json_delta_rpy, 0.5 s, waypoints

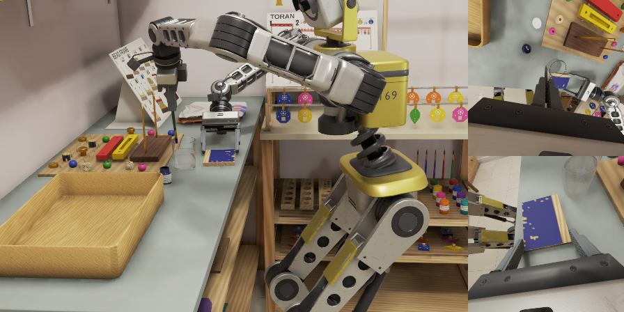R 301 -301 17, 13 73 -67, 98 -18 0, 89. L 443 -101 209, -5 -32 -94, -17 -93 33, 5. Base. Camera 506 1539 591, -13 -94 -31, -99 14 -4

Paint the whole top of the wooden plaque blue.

{"right": {"grip": 0.72}, "left": {"position": {"x": -73.2, "y": -73.5, "z": -21.4}, "rotation": {"roll": -18.0, "pitch": 3.2, "yaw": -0.5}, "grip": 0.00}, "base": {"forward": -0.2, "left": 0.0, "turn_left": 0.0}}
